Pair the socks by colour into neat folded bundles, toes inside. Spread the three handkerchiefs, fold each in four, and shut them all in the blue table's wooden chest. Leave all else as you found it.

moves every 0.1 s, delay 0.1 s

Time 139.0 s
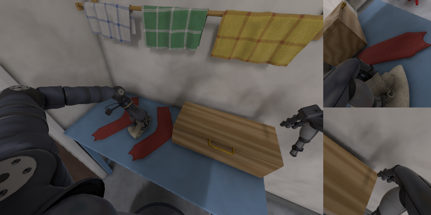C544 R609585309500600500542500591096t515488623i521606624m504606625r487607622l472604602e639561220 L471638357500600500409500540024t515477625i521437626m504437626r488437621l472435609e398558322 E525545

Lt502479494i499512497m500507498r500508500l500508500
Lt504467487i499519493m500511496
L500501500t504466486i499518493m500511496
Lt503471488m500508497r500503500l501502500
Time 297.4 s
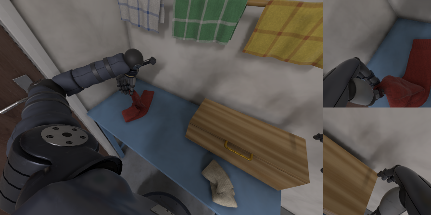C547 R621584290500600500557500582096t515488623i521606624m504606625r487607622l472604602e634561197 L462602380495598480564488424000t514464625i517449626m504451626r488453621l472451609e411563335 E535548

L514498522495499503500e525488519
L514501523496499503500e526493517
L513504524497500504500e525499514
L512509522498500503500
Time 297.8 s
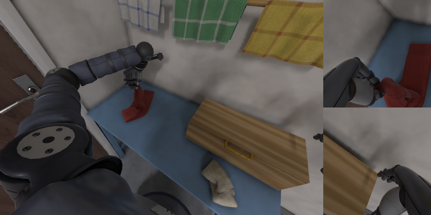C547 R621584290500600500557500582096t515488623i521606624m504606625r487607622l472604602e634560197 L468602390489596472565486426000t514464625i517449626m504451626r488453621l472451609e423560343 E535548

L510513520498499503500
L507516516
L505519511
L502519506
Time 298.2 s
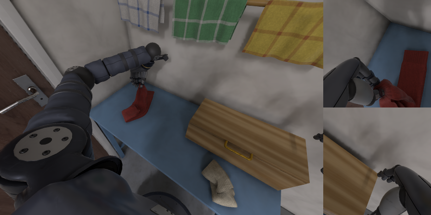C547 R621584290500600500557500582096t515488623i521606624m504606625r487607622l472604602e634560197 L472608398486594469566486427000t514464625i517449626m504451626r488453621l472451609e431563346 E535548

L500515502
L500509500
L500503500
hold
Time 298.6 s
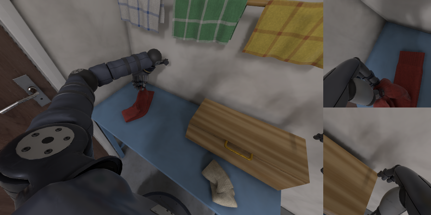C547 R621584290500600500557500582096t515488623i521606624m504606625r487607622l472604602e634560197 L472613399486594470566486426000t514464625i517449626m504451626r488453621l472451609e431564346 E535548

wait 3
L500500499
L498499495501500499500
L495497489503500498500
L491496482505501497500
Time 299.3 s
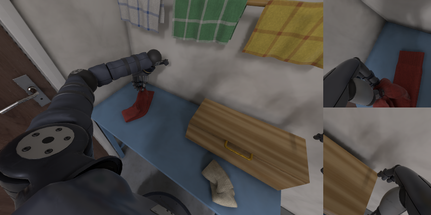C547 R621584290500600500557500582096t515488623i521606624m504606625r487607622l472604602e634560197 L472613398487595471566487426000t514464625i517449626m504451626r488453621l472451609e428564345 E535548

L488497477505501497500
L487499476506501496500
L486500476506501496500
L486502476506501496500
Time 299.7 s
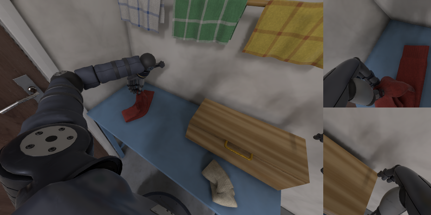C547 R621584290500600500557500582096t515488623i521606624m504606625r487607622l472604602e634560197 L467613388492598481564490424000t514464625i517449626m504451626r488453621l472451609e415562338 E535548

L486505476506501496500
L485507477506501496500
L485508479506501497500
L486510480505501498500
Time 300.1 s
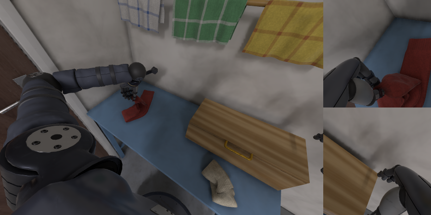C547 R621584290500600500557500582096t515488623i521606624m504606625r487607622l472604602e634560197 L461615378497600491563494422000t514464625i517449626m504451626r488453621l472451609e403557329 E535548

L486513481505501498500
L486516483505502498500
L487518484504502499500
L488520486502502500500
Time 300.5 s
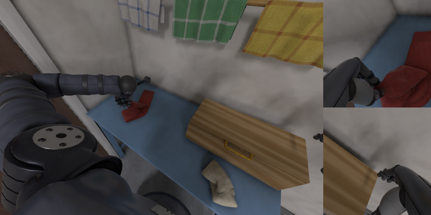C547 R621584290500600500557500582096t515488623i521606624m504606625r487607622l472604602e634560197 L455621370500600499560499420000t514464625i517449626m504451626r488453621l472451609e396552323 E535548

L490520489
L493517492500501500500
L495513495
L498508498500501500500
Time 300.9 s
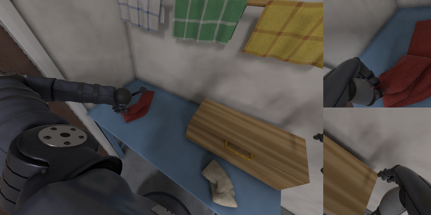C547 R621584290500600500557500582096t515488623i521606624m504606625r487607622l472604602e634560197 L451629366500600500559500419000t514464625i517449626m504451626r488453621l472451609e395551321 E535548

hold
L500500500
hold
hold
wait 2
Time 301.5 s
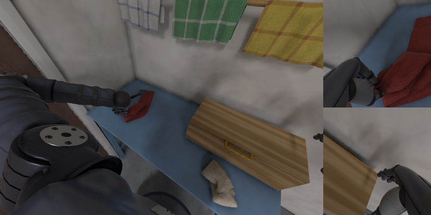C547 R621584290500600500557500582096t515488623i521606624m504606625r487607622l472604602e634560197 L450631366500600500558500419000t514464625i517449626m504451626r488453621l472451609e395551321 E535548

hold
Lt503480492i503512495m500504497r500498501l500498501
L500501500t502495497i503500500m499491500r500491501l497489502
Lt500514499i503478501m499477500r498474502l498477502
L500501499t500523500i500475500m500472501r500471501l501471499
L500501499t500525500i500477499m501481499r501481499
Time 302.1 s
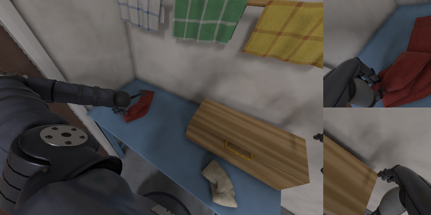C547 R621584290500600500557500582096t515488623i521606624m504606625r487607622l472604602e634560197 L450631366500600500558500419027t515474624i521433627m503431626r486430624l470429611e395551321 E535548

Lt500513500i500487498m501489499r501492498
Li500494499r500495499l501495499
hold
L499500499r500497500l500499500
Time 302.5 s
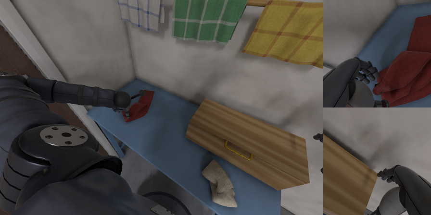C547 R621584290500600500557500582096t515488623i521606624m504606625r487607622l472604602e634560197 L450631365500600500558500419052t515487624i521420625m504420625r487420622l472417609e395551321 E535548

L499499499
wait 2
L500499500
hold
L500500500500499499500
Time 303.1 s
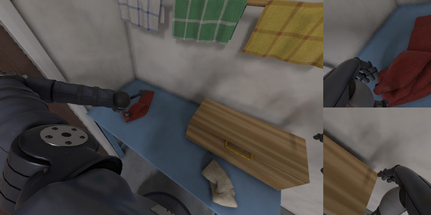C547 R621584290500600500557500582096t515488623i521606624m504606625r487607622l472604602e634560197 L450631365500600500558500419052t515487624i521420625m504420625r487419622l472417609e395551321 E535548

hold
L500500500500500500500
L500498500
L500491499
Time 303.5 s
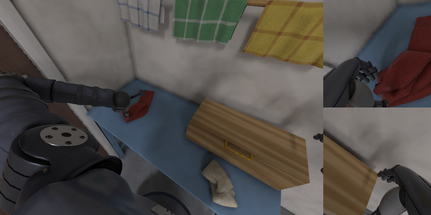C547 R621584290500600500557500582096t515488623i521606624m504606625r487607622l472604602e634560197 L450631365500600500559500419052t515487624i521420625m504420625r487419622l472417609e395551321 E535548

L500484500
L501479501500501501500
L503478504499503501500
L508481512498507499500
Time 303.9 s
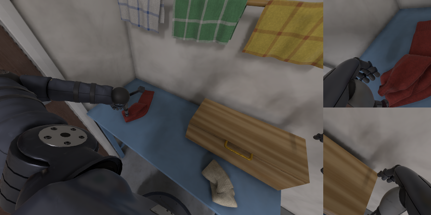C547 R621584290500600500557500582096t515488623i521606624m504606625r487607622l472604602e634560197 L451623365500600500558500418052t515487624i521420625m504420625r487419622l472417609e393548319 E535548

L513485521497511498500
L517489528497514499500
L520492532498516499500
L519497531499515499500
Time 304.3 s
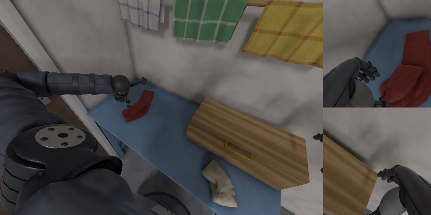C547 R621584290500600500557500582096t515488623i521606624m504606625r487607622l472604602e634560197 L457617375501600495542496409052t515487624i521420625m504420625r487419622l472417609e396551322 E535548

L517500528500514499500
L516502526501513499500
L516504527501513500500
L516507528501514500500e512508512
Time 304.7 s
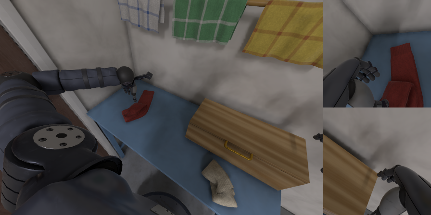C547 R621584290500600500557500582096t515488623i521606624m504606625r487607622l472604602e634560197 L464618388501600495521495402052t515487624i521420625m504420625r487419622l472417609e400556327 E535548

L516508528501514500500
L516508527501513500500
L515509526501512500500
L514509526502512499500
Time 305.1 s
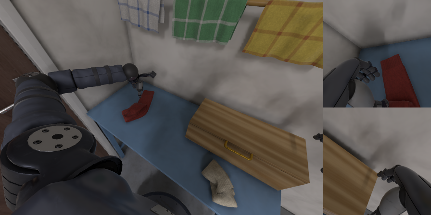C547 R621584290500600500557500582096t515488623i521606624m504606625r487607622l472604602e634560197 L471621399500600495503495400052t515487624i521420625m504420625r487419622l472417609e405559331 E535548

L513511526502511499500
L511515525502510500500
L510517524503510500500
L507515519503508499500
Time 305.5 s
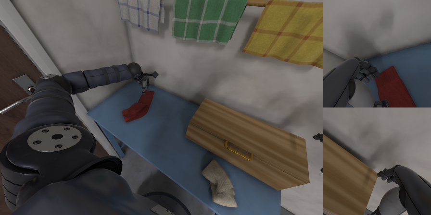C547 R621584290500600500557500582096t515488623i521606624m504606625r487607622l472604602e634560197 L477627412499600497483497401052t515487624i521420625m504420625r487419622l472417609e414565337 E535548

L504511513502505499500
L502506506
hold
hold
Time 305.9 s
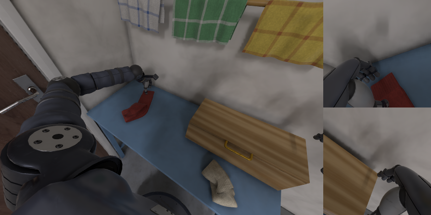C547 R621584290500600500557500582096t515488623i521606624m504606625r487607622l472604602e634560197 L479631417500600500477500403052t515487624i521420625m504420625r487419622l472417609e416567338 E535548

hold
L500501503t500491500i500508500m500508500r500509500l500508500
L500502505t500497500i500501500m500501500r500506500l500506500
L500504506500499500500t500490499i500504500m500502500r500506500l500505500
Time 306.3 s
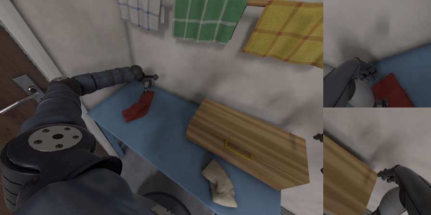C547 R621584290500600500557500582096t515488623i521606624m504606625r487607622l472604602e634560197 L479632418500600500477500403043t515482624i521424625m504424625r487425622l472423609e417567338 E535548

L501505507t500496500i500505500m500505500r500505500l500504500
L501507506i500504500m500505500l500505500
L500507506t500498500i500504500m500505500
L501506504t500498500i500501500m499500500
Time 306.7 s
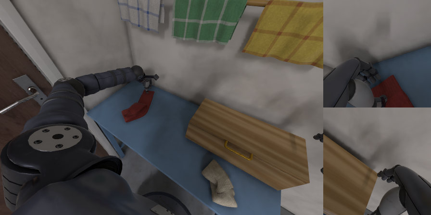C547 R621584290500600500557500582096t515488623i521606624m504606625r487607622l472604602e634560197 L479635421500600500478500402035t515478624i521428625m504428625r487430622l472428609e420569340 E535548

L501505502t501490498i500505499m500502499
L500503500501499500500t500499500i500501500m500501500
Lt500494499i500504500m500503500
L499499500500500500500t499503501i500500501m500501501
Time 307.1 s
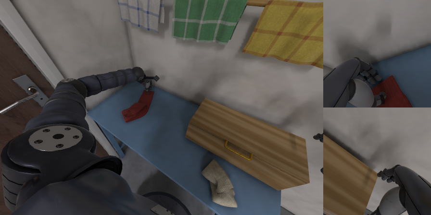C547 R621584290500600500557500582096t515488623i521606624m504606625r487607622l472604602e634560197 L479636422500600500479500402028t516473623i521431625m504430625r487430622l472428609e420570340 E535548

Lt500497500i500502500m500501500
Lt500504501i500499500
L500500500
L500503500
L500506500
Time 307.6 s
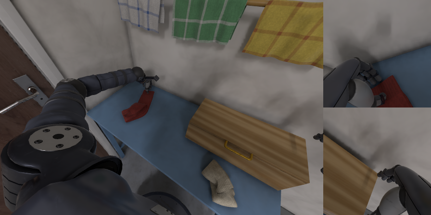C547 R621584290500600500557500582096t515488623i521606624m504606625r487607622l472604602e634560197 L479636422500600500479500402028t515474624i521431625m504431625r487430622l472428609e420570340 E535548

L500505500
hold
hold
hold
